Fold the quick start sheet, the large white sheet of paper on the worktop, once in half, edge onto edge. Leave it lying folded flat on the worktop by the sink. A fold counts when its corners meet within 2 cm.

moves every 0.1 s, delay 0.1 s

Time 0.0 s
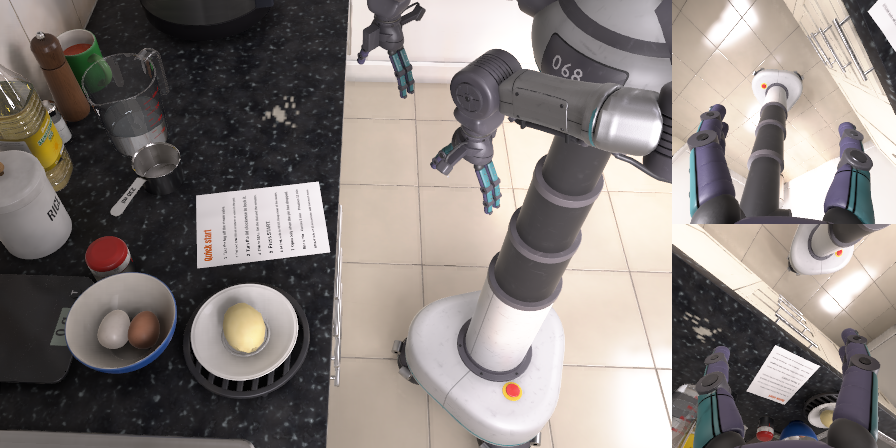C553 R513661441500600500568500426083t500450596i508549597m492549597e533570460 L537662387500600500432500573083t500550596i508451597m492451597e578603353

hold
R499500499500501500500 L499500500501499502500t500496500i500504500m500504500
R497500496500502500500 L498500500502497506500t500493500i500507500m500507500
R493500493500504500500 L495500500503494511500t500490500i500510500m500510500
R490500490500507500500 L493501501504491516500t500489500i500511500m500511500
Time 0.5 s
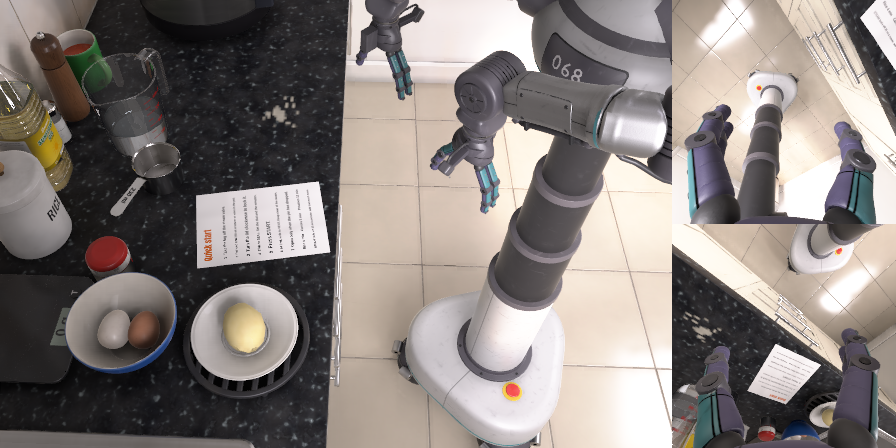C553 R512661440500600500566500425083t500450596i508549597m492549597e532570460 L536662387494600502430494571078t500545596i508456597m492456597e579603352

R487501486500508500500 L490503501505488521500t500490500i500511500m500511500
R485502484500509500500 L488505501506486524500t500492500i500511500m500511500
R485503483500510500500 L488507501507486526500i500511500m500511500
R485504484500511500500 L488508502507486526500t500495500i500511500m500511500e503514490
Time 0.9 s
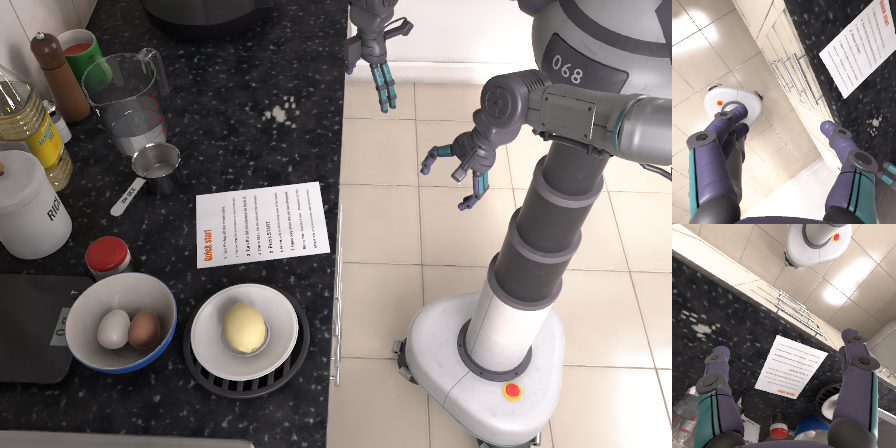C553 R506662434500600500556500417083t500450596i508549597m492549597e529572456 L531663387462592505425466556054t500534596i508469597m492469597e583602349

R484504484500510500500 L488510502507486526500t500495500i500511500m500511500e499529489
R484505484500510500500 L487512502507485527500t500493500i500512500m500512500
R484506484500510500500 L487514502508485527500t500492500i500505500m500505500
R485507484500510500500 L486515503508485527500t500492500i500506500m500506500
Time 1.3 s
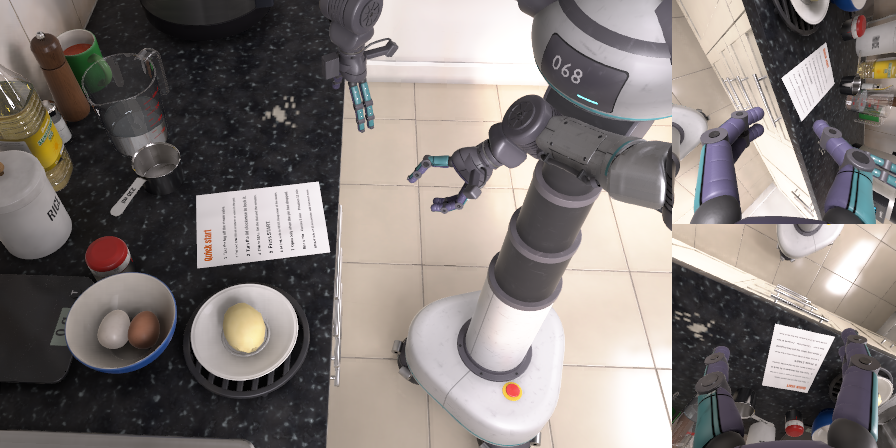C553 R499664427500600500543500409083t500450596i508549597m492549597e524575449 L525668388429571502434434536036t500528596i508481597m492481597e583612345

R485507484499510501500 L486516502507485527500t500491500
R485508484499510501500 L486518502507485527500t500495500
R485509485500509500500 L486520503507485527500t500494500
R485510485500509500500 L486523503507486527500t500496499i500503499m500503499
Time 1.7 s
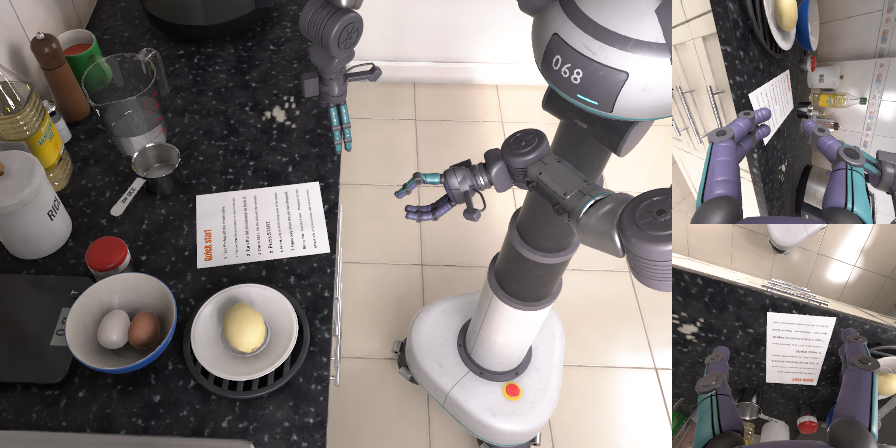C553 R493667420500600500529500404083t500450596i508549597m492549597e520580443 L519675389409539490460410515024t500520597i508485597m492485597e581636346

R486509486500509500500 L487522503506487526500t500492497i500506498m500506498
R489508488500508500500 L489521503505488522500t500498500i500500499m500500499
R492506491500506500500 L492516502504491517500i500498500m500498500
R494504494 L494511501503494512500t500502501
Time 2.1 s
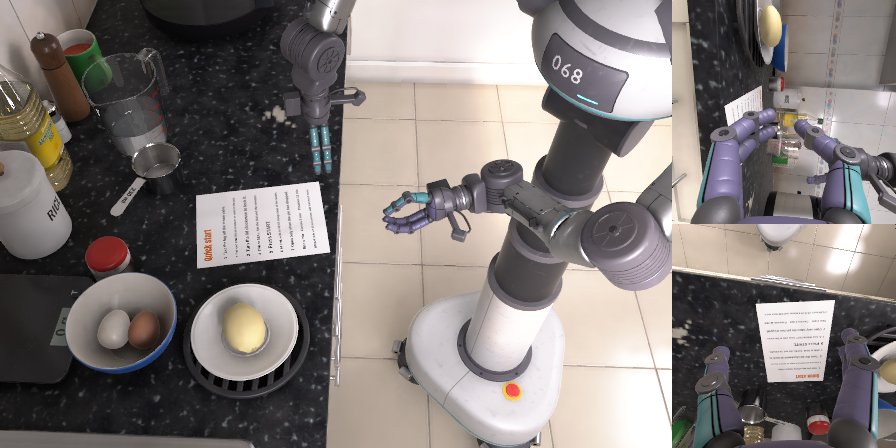C553 R487671414500600500517500401083t500450596i508549597m492549597e516586438 L514684390404508474492400502015t500514595i508488596m492488596e581655357

R497502497500502500500 L497506501501497506500i500498501m500498501
R499501499 L499502501500499502500
hold
hold
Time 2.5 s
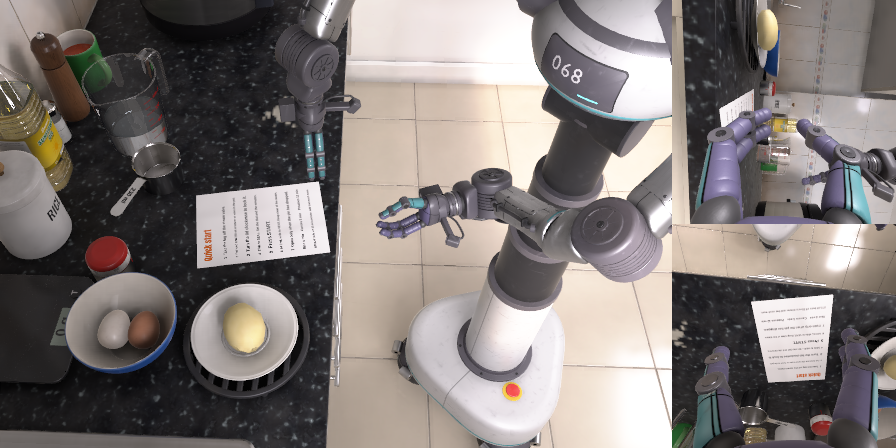C553 R486672413500600500514500401083t500450596i508549597m492549597e515588436 L513687390405500470500400500020t500516596i508485597m492485597e581660362

L500500500
R500505500e501505500 L500505500e500505500
R500513500e501513500 L500513500e500513500
R500520500e500520500 L500520500e500520500
R501525500e499523499 L500525500e500523502
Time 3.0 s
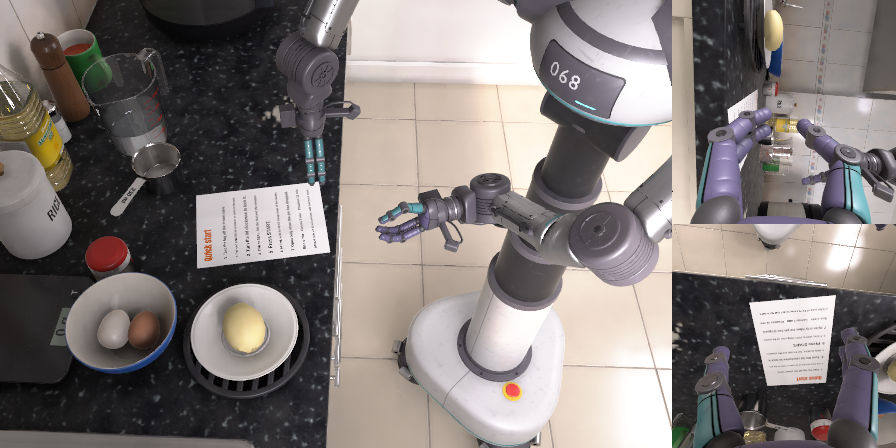C553 R486676413500600500514500401083t500450596i508549597m492549597e515591436 L513691390405500470500400500020t500516596i508485597m492485597e581662363

R501525500e499523499 L501525500e500523502
R500523501e499522499 L501522500e500522501
R500520500e500520500 L500520500e500520500
R500519500e500519500 L500519500e499520500
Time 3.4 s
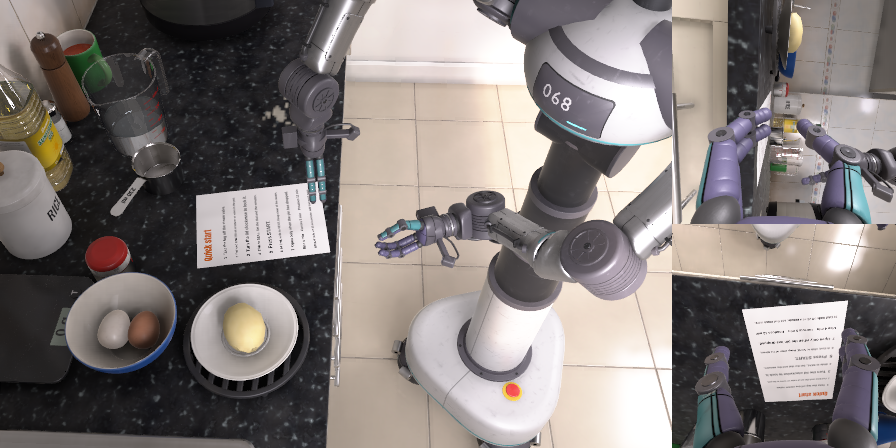C553 R486687413500600500514500401083t500450596i508549597m492549597e515601436 L513701390405500470500400500020t500516596i508485597m492485597e581672363

R500518500e501519501 L500518500e499519500
R500514500e502517502 L500514500e499518498
R501507500e502509502 L500507500e499511498
hold
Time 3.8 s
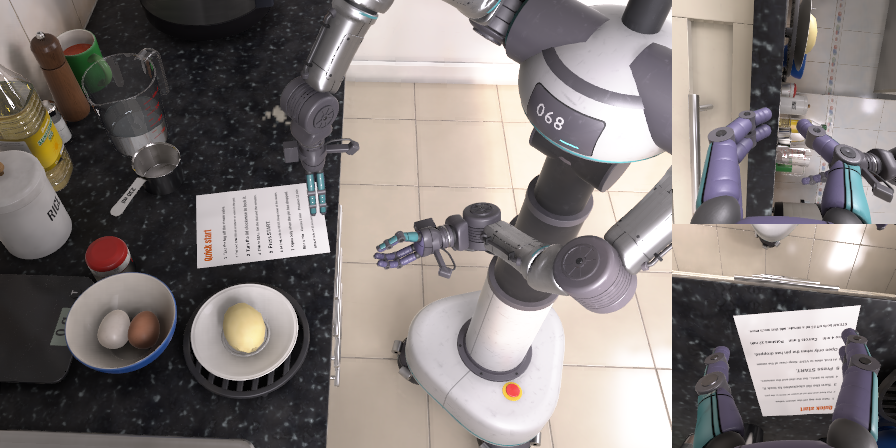C553 R486694413500600500514500401083t500450596i508549597m492549597e515609436 L513708390405500470500400500020t500516596i508485597m492485597e581680363

hold
hold
hold
R499506500
R498512500
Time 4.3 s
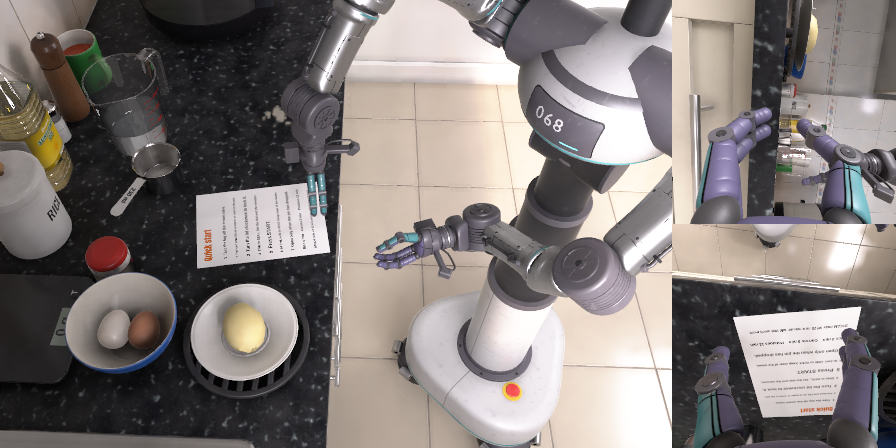C553 R486694413500600500514500401083t500450596i508549597m492549597e515609436 L513708390405500470500400500020t500516596i508485597m492485597e581681362

R499518500500499500500
R499521500
R499521500
R499518500
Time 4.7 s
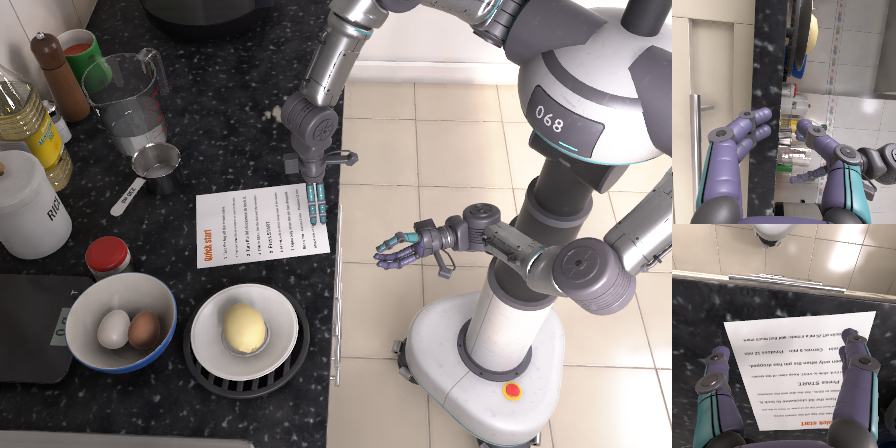C553 R485701413500600500515500401083t500450596i508549597m492549597e513614434 L513708390405500470500400500020t500516596i508485597m492485597e581681362

R500513500
R500508500
hold
hold
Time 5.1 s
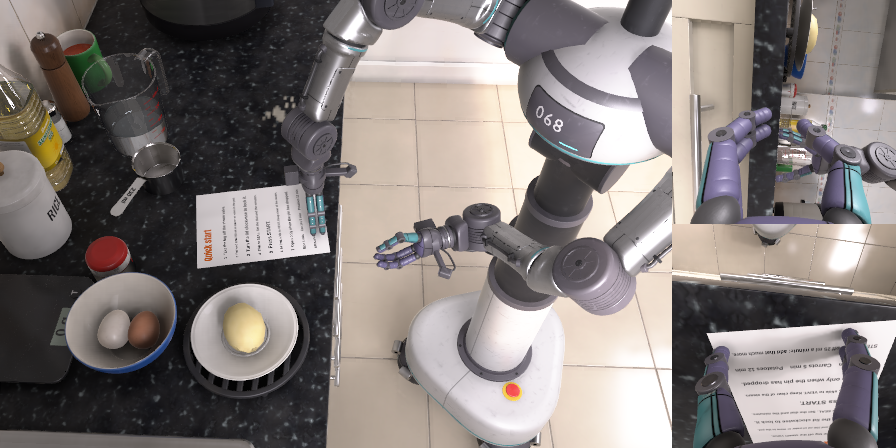C553 R485706413500600500515500401083t500450596i508549597m492549597e511618433 L513708390405500470500400500020t500516596i508485597m492485597e581681362

hold
R500502502500498500500
R500502507500495500500
R500501514500491500500
R499501520500485500500
